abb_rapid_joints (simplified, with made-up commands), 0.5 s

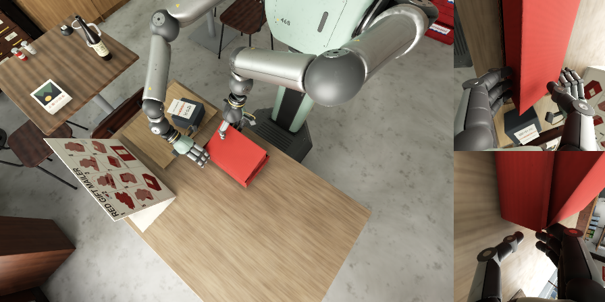R joints 74 31 -104 62 -39 40 34, 605 -81 39, -9 74 -67, -10 66 74, 19, tips 0 -19 145, 23 18 147, 0 18 147, -23 18 147. L joints 107 -2 -116 110 -66 -11 20, 458 -44 136, 32 0 -95, 95 -1 32, 58, tips 0 40 145, 23 -37 147, 0 -37 147, -23 -37 146. Torso joints 769. Base. Camera 729 229 894, -24 -28 -93, -64 77 -6
T_ROB_R: MoveAbsJ [74.1,30.8,-103.9,62.5,-39.2,39.8,33.5], v10, fine, tool0;
T_ROB_R: g_MoveTo 19.5;
T_ROB_R: Set_thumb [0.0,-19.1,145.0];
T_ROB_R: Set_index [23.0,18.0,146.5];
T_ROB_R: Set_middle [0.0,18.1,146.6];
T_ROB_R: Set_ring [-23.0,17.7,146.7];
T_ROB_L: MoveAbsJ [106.9,-1.9,-115.7,110.5,-66.4,-10.5,19.9], v10, fine, tool0;
T_ROB_L: g_MoveTo 58.5;
T_ROB_L: Set_thumb [0.0,39.7,144.8];
T_ROB_L: Set_index [23.0,-36.5,147.0];
T_ROB_L: Set_middle [0.0,-36.5,146.7];
T_ROB_L: Set_ring [-23.0,-36.6,146.4];
Set_torso [768.8];
Set_base [0.0,0.0,0.0];

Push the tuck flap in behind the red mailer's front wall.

T_ROB_R: MoveAbsJ [74.1,30.9,-103.8,62.9,-39.2,39.5,33.5], v10, fine, tool0;
T_ROB_R: g_MoveTo 20.0;
T_ROB_R: Set_thumb [0.0,-19.4,145.1];
T_ROB_R: Set_index [23.0,22.1,147.4];
T_ROB_R: Set_middle [0.0,18.4,146.9];
T_ROB_R: Set_ring [-23.0,17.9,147.0];
T_ROB_L: MoveAbsJ [103.8,0.4,-115.7,104.0,-63.9,-2.3,11.5], v60, fine, tool0;
T_ROB_L: g_MoveTo 58.6;
T_ROB_L: Set_thumb [0.0,39.9,144.8];
T_ROB_L: Set_index [23.0,-36.9,146.8];
T_ROB_L: Set_middle [0.0,-36.7,146.8];
T_ROB_L: Set_ring [-23.0,-36.9,146.4];
